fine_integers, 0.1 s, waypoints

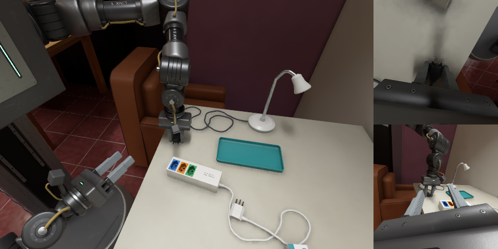R 422 61 149, 22 97 8, 88 -23 42, 58. L 459 296 13, 0 0 -100, -96 -27 0, 34. Camera 718 -163 569, -31 67 -67, 91 41 -2
42230,6103,14922,-11216,-13848,-17218,5844,45852,29568,1304,25024,-18992,15,3377

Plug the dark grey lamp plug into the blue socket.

42235,6094,14898,-11224,-13846,-17216,5844,45861,29556,3304,25300,-18303,237,2442
